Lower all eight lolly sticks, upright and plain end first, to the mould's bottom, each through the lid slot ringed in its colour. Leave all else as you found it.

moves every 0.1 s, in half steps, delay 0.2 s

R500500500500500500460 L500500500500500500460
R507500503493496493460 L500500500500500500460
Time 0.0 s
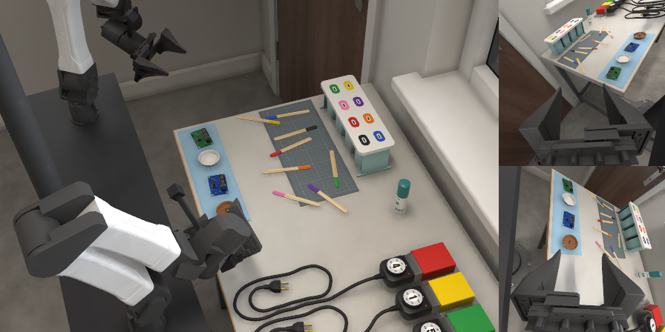C548 R479769461520556581589455509075 L449763570581541459450512414075

R520502510485488481468 L500500500500500500460
R533502519475476469500 L500500500500500500479
R540504526467466459500
R543504529462458454500 L500500502
R544508527460454454500
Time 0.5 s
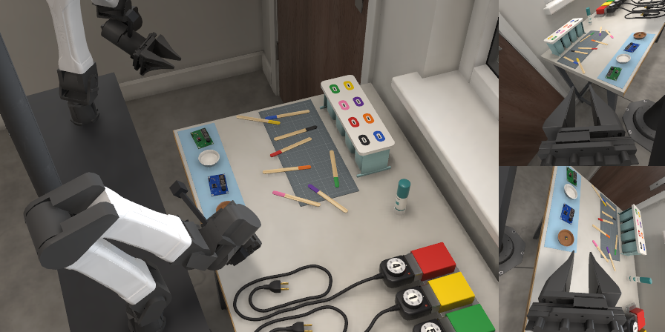C548 R484770463520562576581445523027 L449763570581541458450512414027

R542510526462450456500
R538510524464448456500
R538510524463446458500
R536508523465444459500
R536508525467442461500
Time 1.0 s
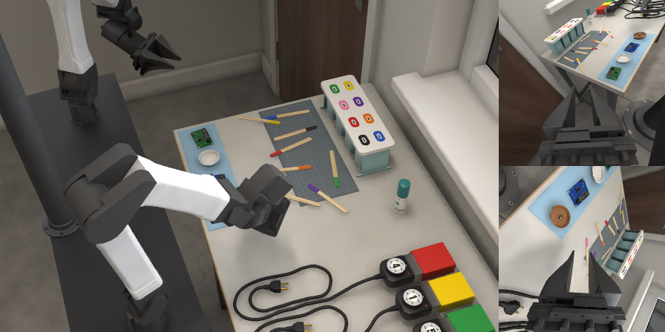C548 R493771469519575563539435565027 L449763570581541459450512414027

R534508523466440463500
R534508523468440465500
R535508521468438465500
R534508523470436468500
R534508523469436470500
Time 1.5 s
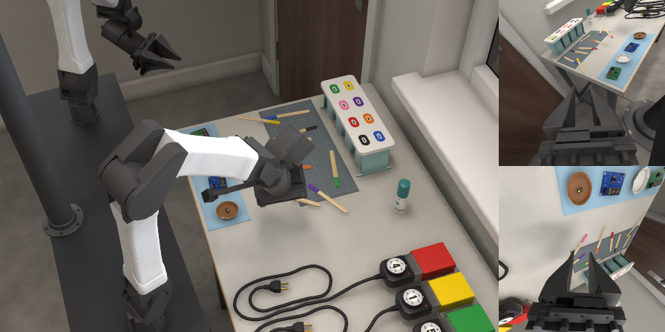C548 R502773475517585550484452586027 L449763570581541459450512414027

R534508523469436472500
R535508521468434474500
R535508521470432476500
R535508521470432478500
R534510523469432480500
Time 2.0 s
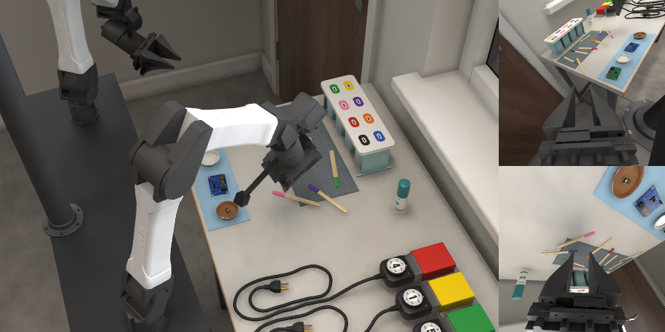C548 R510774480516592537433483572027 L449763570581541459450512414027

R534510523469432480500
R533510521469430482500
R533510521468430486500
R533514521470430488500
R533516521469430490500 L500500500
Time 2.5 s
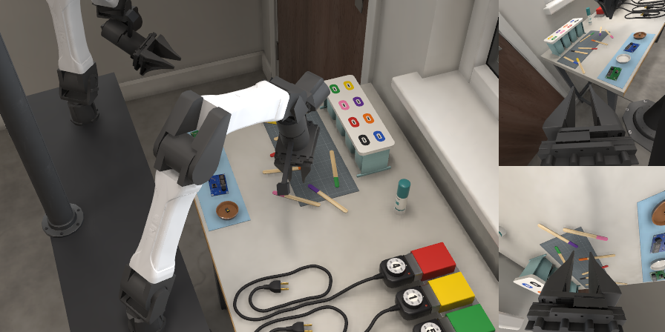C548 R518776485515596524405507531027 L449763570581541459450512414027

R527518517467430492500
R527522517466430496500
R522530514465430499500
R519536510465430503500
R511538506466440506500
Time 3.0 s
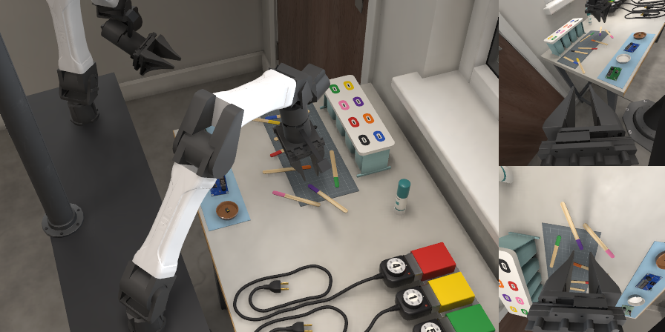C548 R526780490513599505407514467027 L449763570581541459450512414027

R507536503472452507500
R504528503481468504500
hold
hold
hold
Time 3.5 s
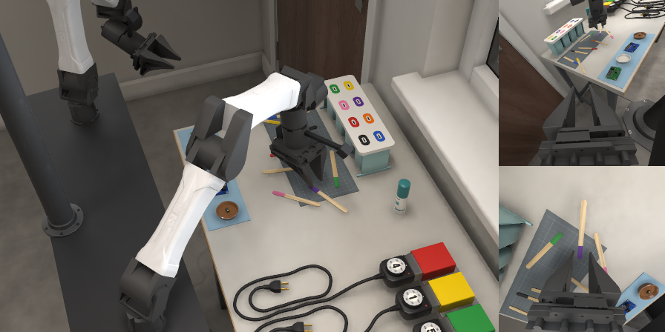C548 R528787490511599489427500432027 L449763570581541459450512414027

R495514503
R489526502500498498500
R487530502
R490528498498500500496
R498518502500500498500
R500516502
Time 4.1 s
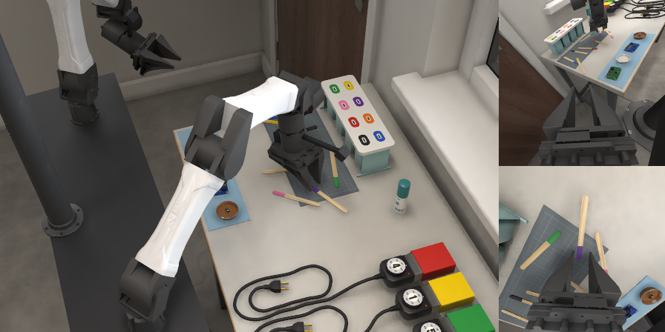C548 R527791491511599489427501431027 L449763570581541459450512414027

R498520498500500498496
R498520498
R494522497498500502496
hold
R499520496498500502496
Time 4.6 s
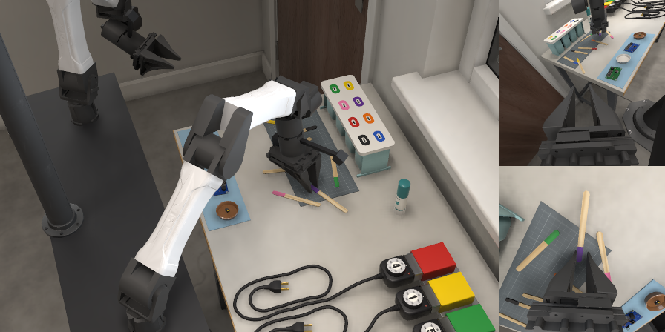C548 R527793492513599490428503431019 L449763570581541459450512414027

hold
R496520501500500502497
hold
hold
hold
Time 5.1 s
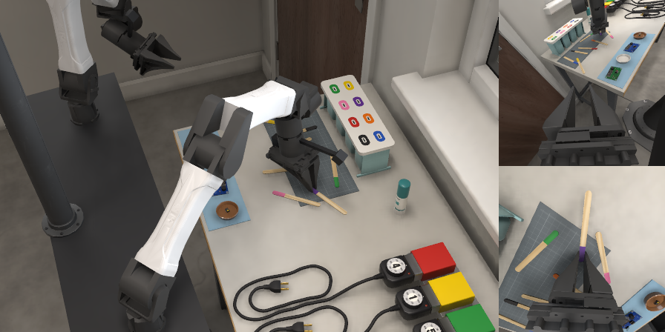C548 R527793491513599489427502431009 L449763570581541459450512414027

R499492504503504496495
R502464513506510489495
R510436531517522473500
R516416554533532457500
R520408567544540451500
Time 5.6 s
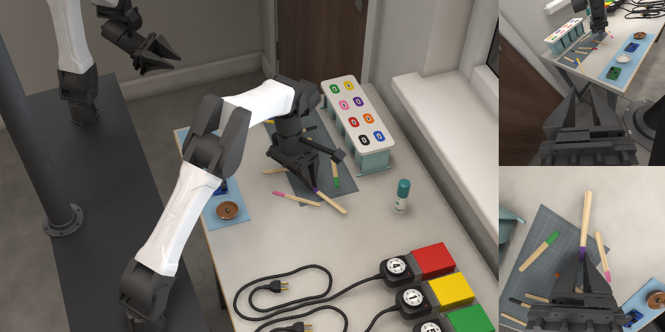C548 R527791492516598490425506435009 L449763570581541459450512414027

R518412567548542452500
R519422563551542457500
R515432558552542461500
R516438556555542466500
R516438556557542468500
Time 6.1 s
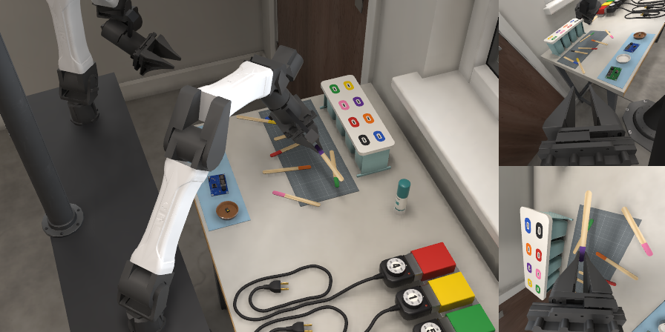C548 R531772506550586512419551471009 L449763570581541459450512414027

R514436554561540471500
R514436554564540476500
R515436552567538478500
R515438550569536481500
R513438547570534483500
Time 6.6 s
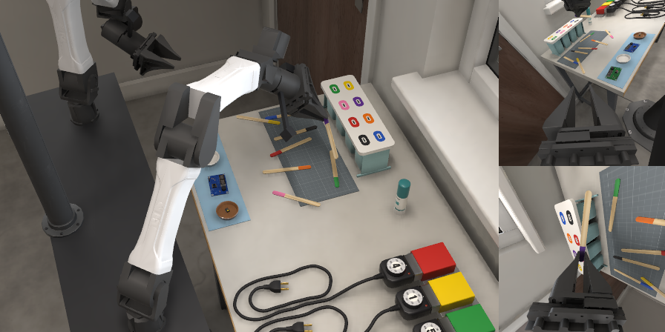C548 R535760519574562526433569526009 L449763570581541459450512414027

R513440547570532485500
R514444545571530489500
R516448544573528490500
R518452542575526492500
R520458543574524494500
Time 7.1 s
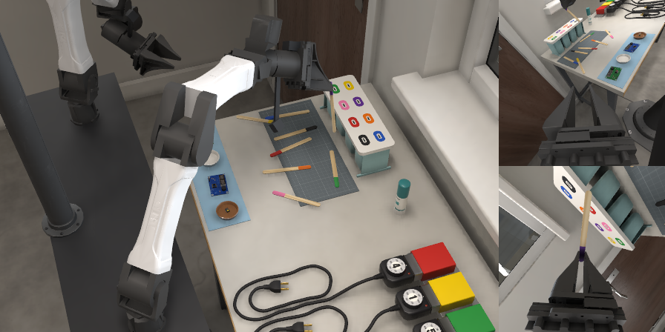C548 R538748529588536532454546576009 L449763570581541459450512414027

R527476540568520495500
R533492539560516497500
R547510531539510499500
R559518520518506499500
R548514507
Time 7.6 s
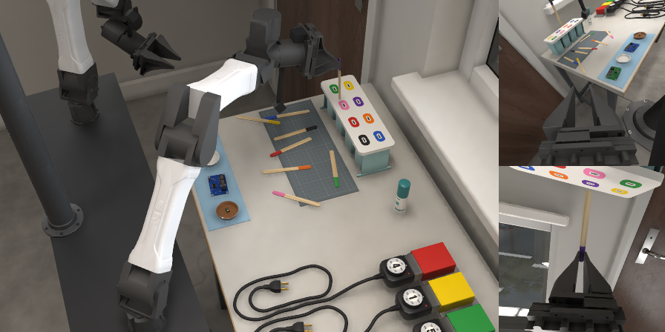C548 R544741539594515530469499595009 L449763570581541459450512414027

hold
R508500500
hold
hold
R515518499499500506500
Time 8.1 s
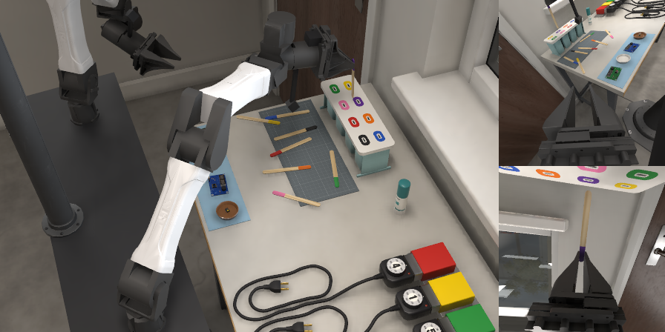C548 R551742540595513529471495596009 L449763570581541459450512414027

R527530497497500507500
R527534497
R516530499
R510524502500500502500
R509518504
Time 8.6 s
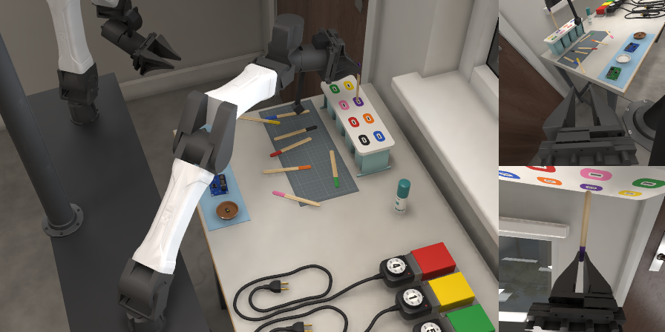C548 R555746540594516529471495596009 L449763570581541459450512414027

R509522504
R508526502
hold
hold
hold
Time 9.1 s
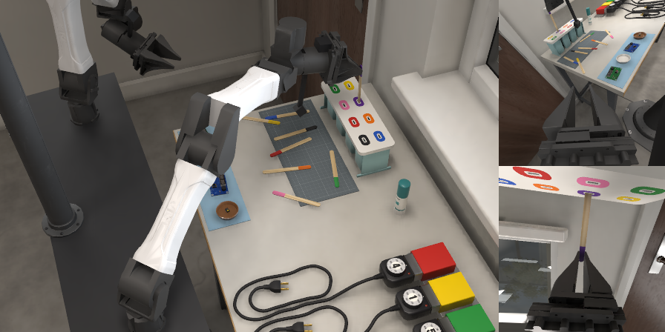C548 R556748541594516530471495596009 L449763570581541459450512414027

R502538498499502504500
R500560500499504504500
R503574494499504504500
R505574495
R500566498
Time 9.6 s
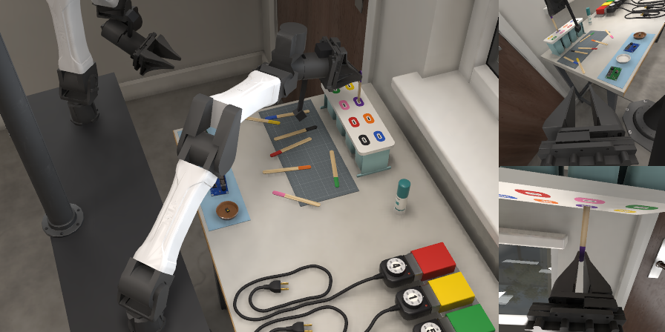C548 R556754541594517529472494596009 L449763570581541459450512414027

R502558500
R500548498
R500540498
R503532496
R500524500500500500518
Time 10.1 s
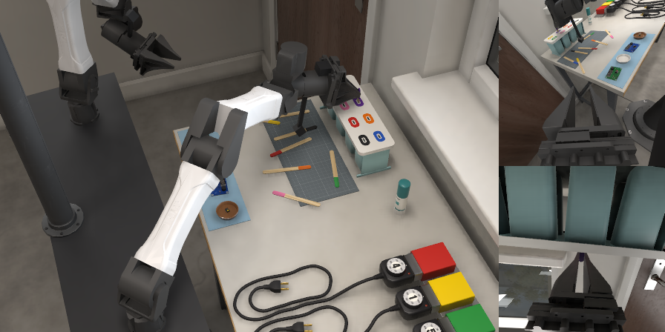C548 R556765541594517528472494596009 L449763570581541459450512414027

R500514500
R505506495
hold
hold
hold
hold
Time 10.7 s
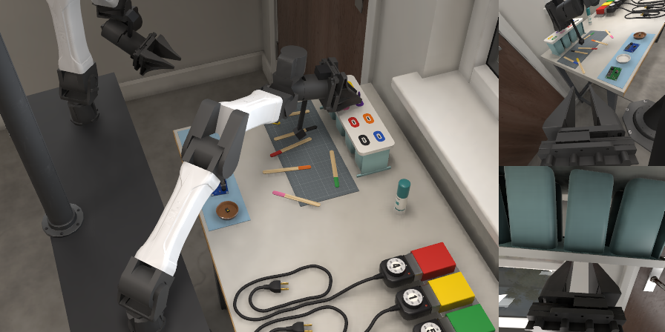C548 R556767541594517528472493596027 L449763570581541459450512414027

R477486492498500502500 L511506496510512502500
R455468481491498502500 L522512494520524504500
R446466465469492502500 L536518491529540506500
R446470463447484502500 L545524490537548507500
R451482460432476503500 L549526487542552506500
R451494456428472504500 L549528487544554506500
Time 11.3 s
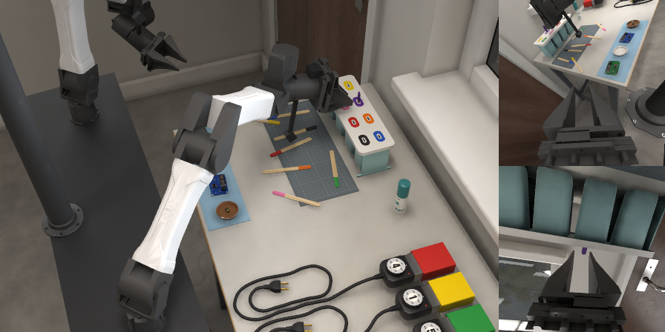C548 R549765537593522529469505595027 L453765569572549451436521426027

R453506450427470506500 L550528485544554504500
R453514448427468506500 L550528485544554504500
R453518446427464508500 L550528485544554502500
R451520446427460510500 L552528485542554502500
R451518446431458511500 L552530485543554500500
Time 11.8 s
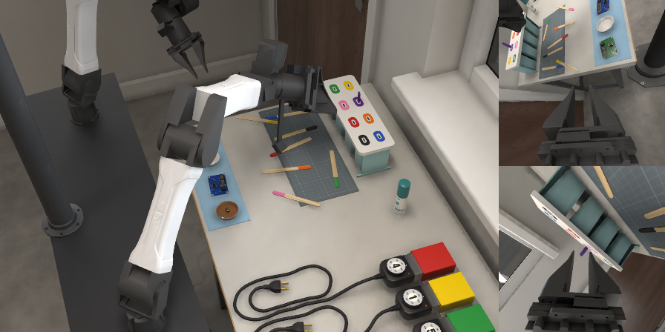C548 R538766526585544530448553567027 L465771566547570446412537471027

R451516446432458513500 L552530485541552500500
R452514444434456514500 L545526486535546499500
R454516444436454516500 L537520489527534499500
R452518442439452519500 L522512492516520501500
R450520442439450521500
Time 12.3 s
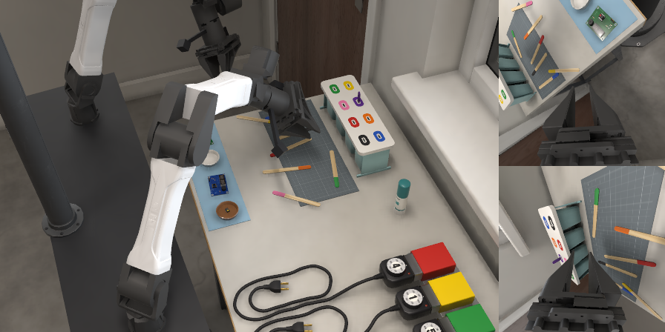C548 R528771515571566526430569516027 L476777563529585456410540517027

R450520442443448522500 L502504498
R450520442444446524500
R452522444446444526500
R453524446448444529500
R457530449451442531500
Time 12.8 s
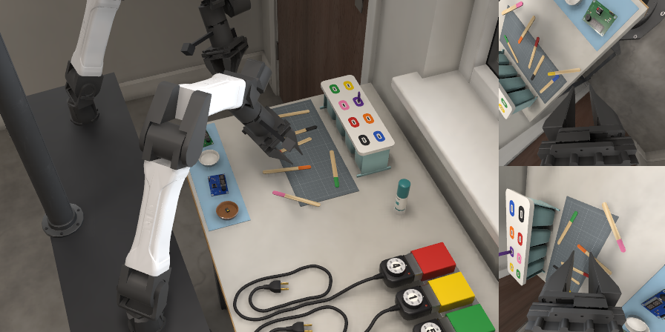C548 R517777500547587511427546450027 L478778562526588459412538527027

R460534454457444532500
R470536468466450528500
R483532481477462522500
R494524491487478514500
hold
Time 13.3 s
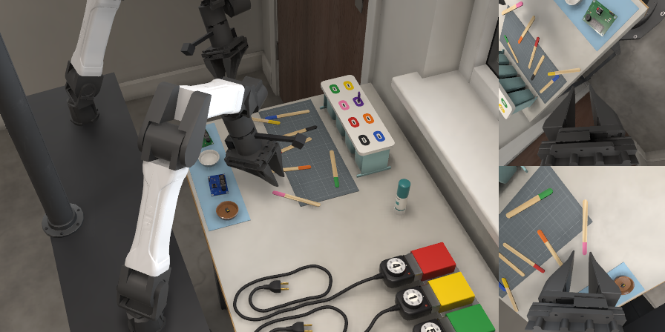C548 R508784490524597495452507413027 L478778562526588459412538527027

R499510496497498504500
hold
R499508496
R499520494
R500534492
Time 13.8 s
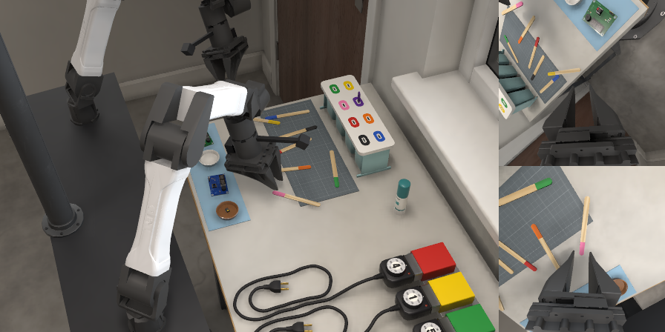C548 R508786489521598493457503410027 L478778562526588459412538527027

R498536491
R497532493498498502496
R499526496
R501526496500500502496
R500526498
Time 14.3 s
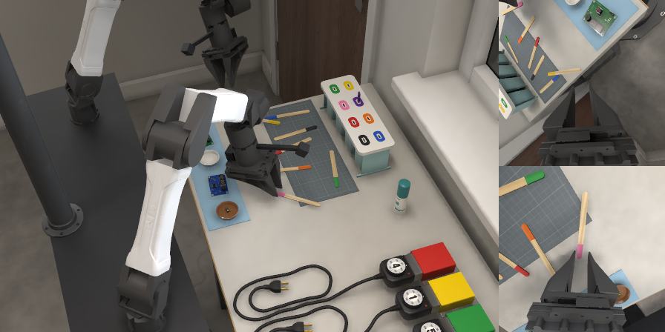C548 R507792488521598492458502409023 L478778562526588459412538527027

R500524498500500502496
R500520498
R499520496498500502496
hold
R501520496500500502497
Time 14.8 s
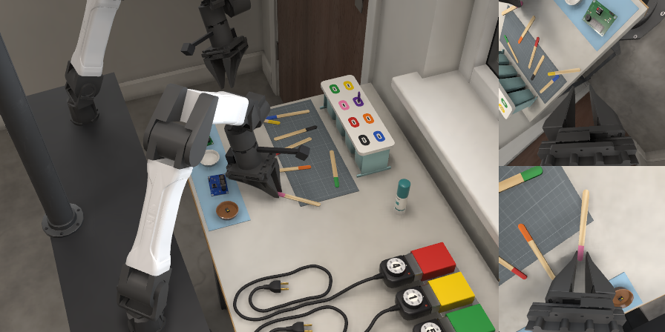C548 R507794488521598493458502409011 L478778562526588459412538527027

hold
hold
hold
R499522496498500502497
hold
R499520494
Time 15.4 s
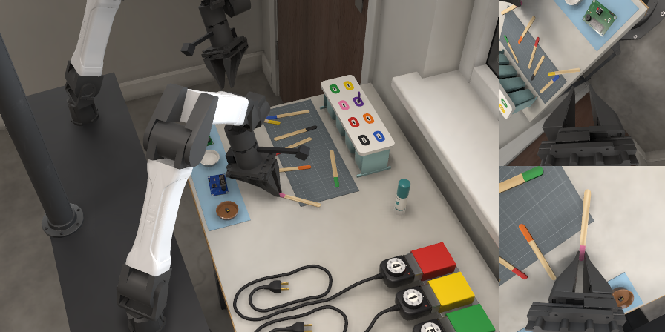C548 R507794489521598493458503409009 L478778562526588459412538527027

hold
R499518496 L502502498502502500500
R500496500502506500500 L513504496509512494500
R503470507507512493500 L530506494519522487500
R512448521520528481500 L547508491530536479500
R521430541534542470500 L557508491537544475500
R524424556545548466500 L561508489541548475500
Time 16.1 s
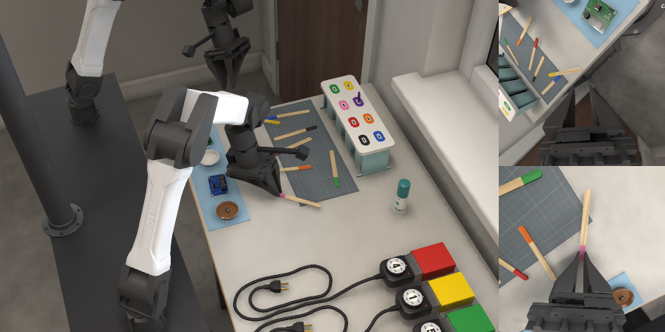C548 R507793489522597493456503410009 L480779562526588461414539532027

R525428560552550465500 L563510488545548476500
R526436556553550469500 L566510486545548476500
R528440554554550472500 L566510486545546476500
R526442554556548476500 L561508487538538481500
R526442554559548479500 L551506489529528485500
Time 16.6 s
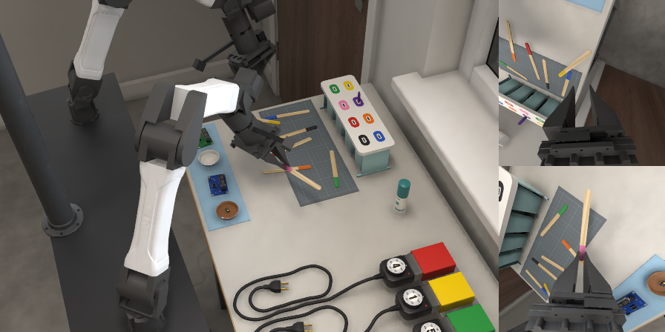C548 R513778499546588511432542440009 L494780559534592481443536574027

R526442554561546479500 L532504494518516491500
R527440552563546481500 L515502497509508496500
R525440552564544484500
R525440552566542486500
R525444550567540489500
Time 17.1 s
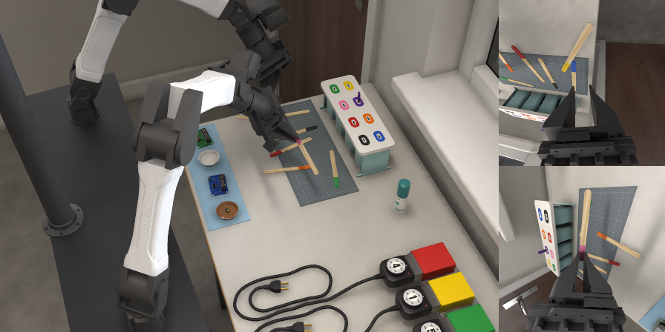C548 R519768510566571525428569495009 L504781557541591493463523590027

R525448550567538490500
R523452551569536491500
R525454552569536493500 L504502501
R525456550568534495500
R523456549570532495500
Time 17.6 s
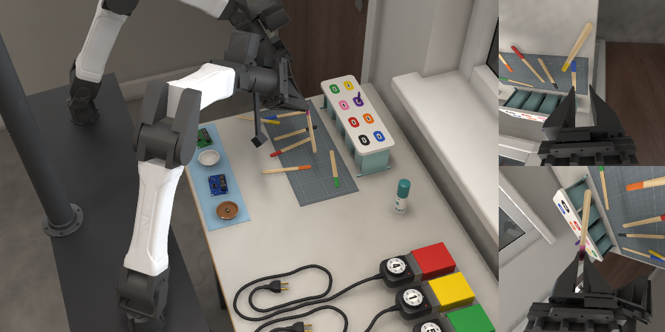C548 R525755521581548533442562553009 L504781557541591493463523590027

R523458547572528496500
R527460548572526498500
R538466544568524497500
R550476538562522498500
R562494526541514500500
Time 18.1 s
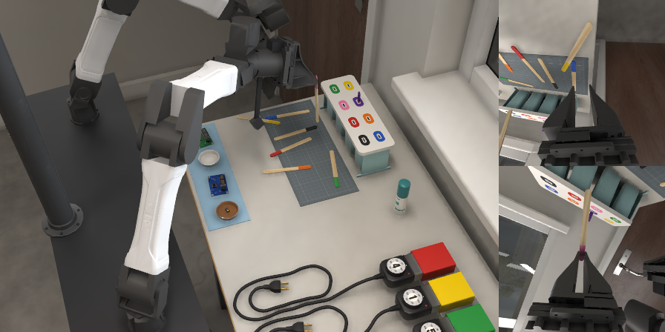C548 R530746530590528532460526588009 L504781557541591493464523590027

R564510516
R547512509
hold
R506504501500502500500
hold
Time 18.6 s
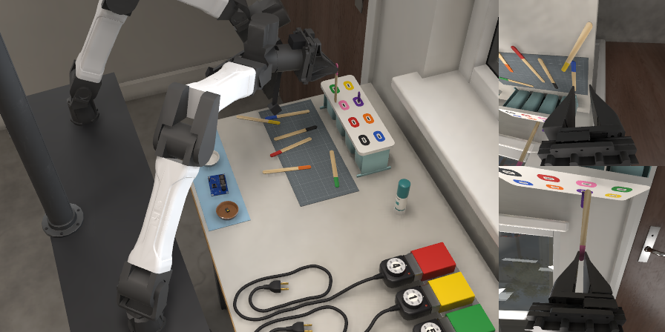C548 R543743537594517530471494596009 L504781557541591493464523590027

hold
R513516498
R518526499
R516530501
R514526503
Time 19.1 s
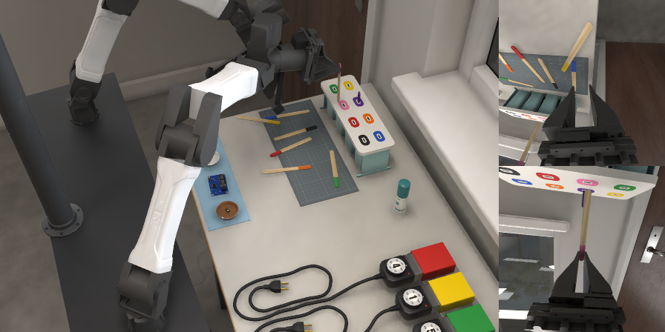C548 R544744537594517529472494596009 L504781557541591493464523590027

R512518502
R512522502
R510528500
R508532500
hold
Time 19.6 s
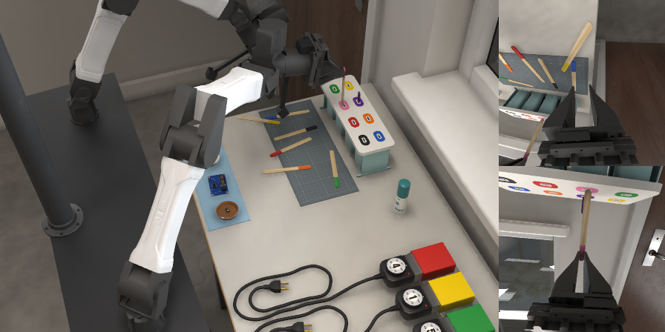C548 R546747538594516529472493596009 L504781557541591493464523590027

hold
hold
R500530500500500502500
R500552498
R503570494
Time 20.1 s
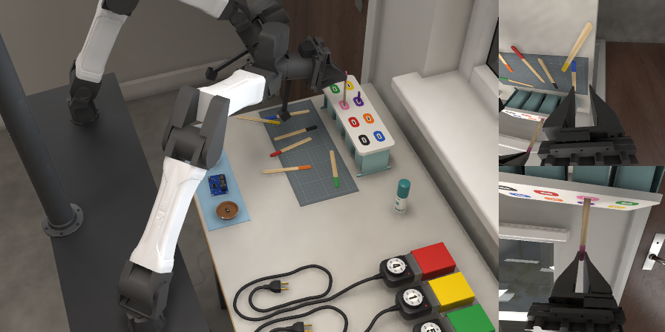C548 R547749538594516529472494596009 L504781557541591493464523590027

R500572500500500502500
R502568500
R502560498
R502550498
R505538497
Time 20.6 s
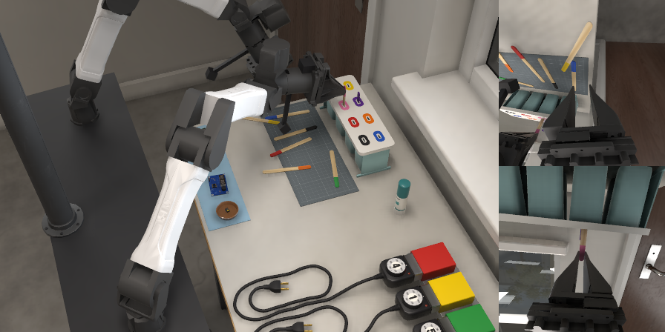C548 R547761538594517528472493596009 L504781557541591493464523590027

R500528500
R500522498500500502518
R505514497
R500510500
hold
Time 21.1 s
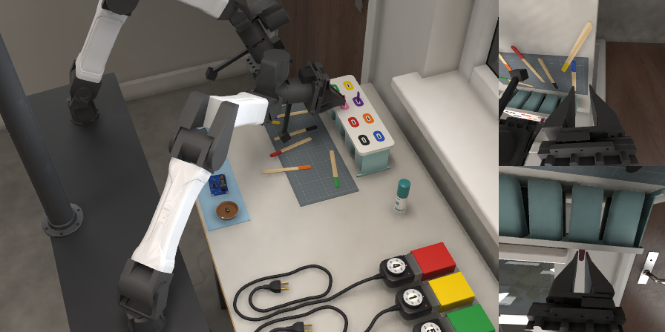C548 R547767538594517528473493596025 L504781557541591493464523590027

R502510498
hold
hold
R481488494 L523506496507504497500
R460468486498496502500 L544508492513510494500
R437456466487478502500 L570514487524514492500
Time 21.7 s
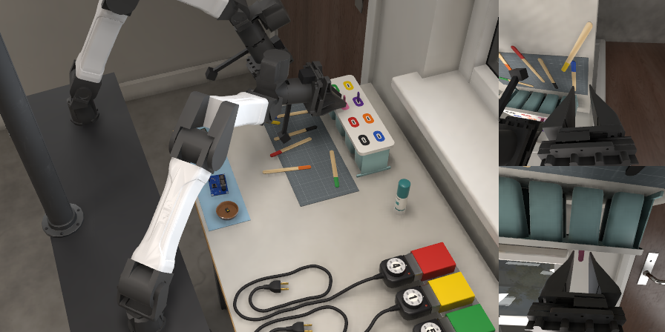C548 R547767538594517528472493596027 L504781557541591493464523590027

R421450454480458500500 L578516485528516491500
R413456443476442497500 L570520485527514495500
R412464436479434494500 L549522489523510498500
R407478433481430490500 L527518495514506501500
R412486426484432487500
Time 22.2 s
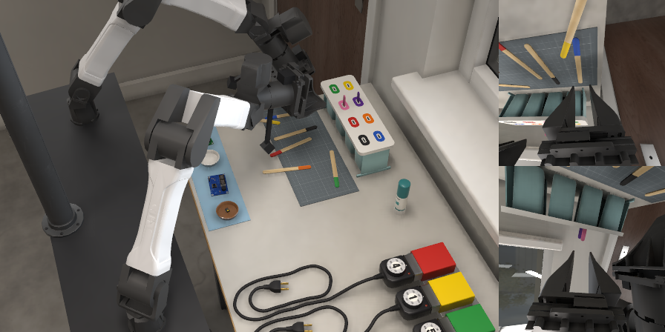C548 R531759529583522550447505585027 L519784554546589505474507596027

R415490423489434484500
R414488420494434478500
R411484422499434473500
R411482424504436470500
R421482434505448473500
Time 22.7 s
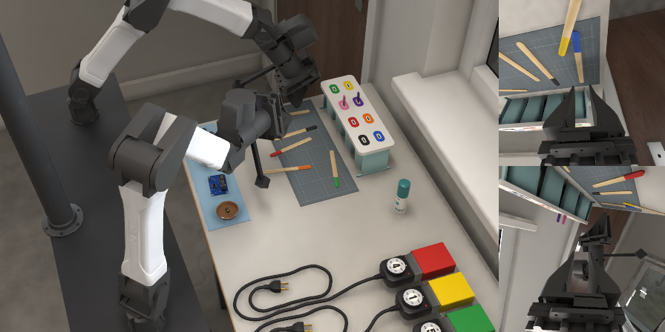C548 R511756512548520586413522544027 L521786554546589508475504597027

R437488447504462478500
R461492468503478486500
hold
hold
hold
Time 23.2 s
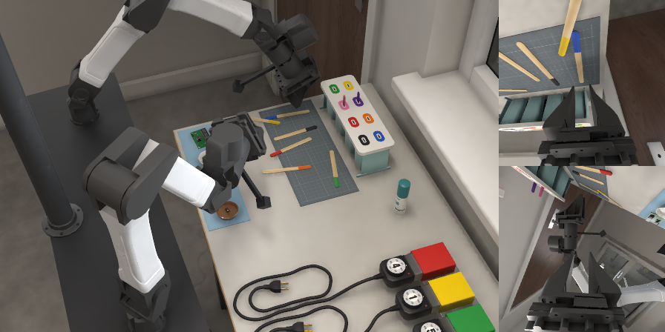C548 R496753500520512597408536514027 L521786554546589508476504597027

L500518498
L500530500
L498536500
L496534499500502500496
L496530501
L499528496502500502496
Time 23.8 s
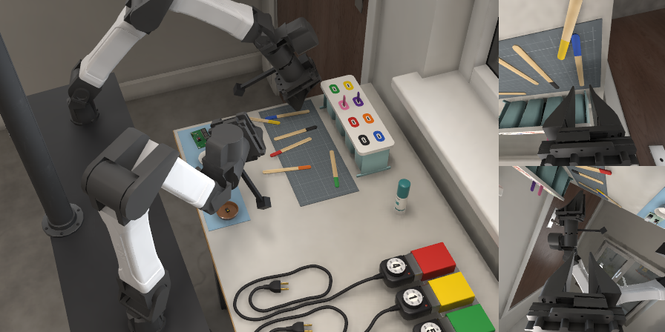C548 R496753500520512597408536514027 L521789554546588508476504597027

L498526498502500502500
L500524502500500500496
L500516500
L501516494500502500496
L500516498500500500500
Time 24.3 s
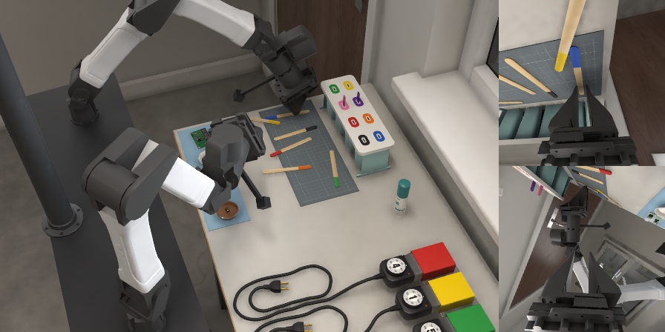C548 R496753500520512597408536514027 L521794554546589509476503597015

L498516500500500500497
hold
hold
hold
hold
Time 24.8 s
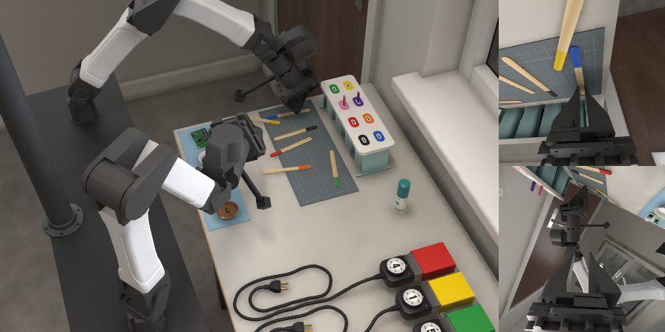C548 R496753500520512597408536514027 L521793554547588509476503597009

hold
R500498520500500502500 L491494492491498504495
R502498545497498506500 L489470486480492506495
R505496560497500507500 L484456468462484509500
R501498559497500507500 L484446458445476510500
R499502538 L483444450434470514500
L482446446431468517500
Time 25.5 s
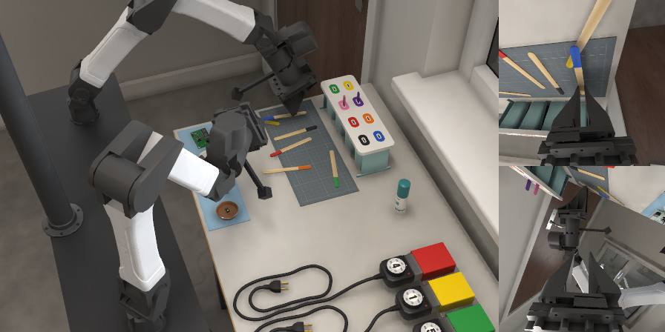C548 R497752508519514597407534513027 L518790550542591497469517594009

L482450446433468522500
L480458443434468528500
L478466445436470535500
L476472446438472539500
L477474451439474543500
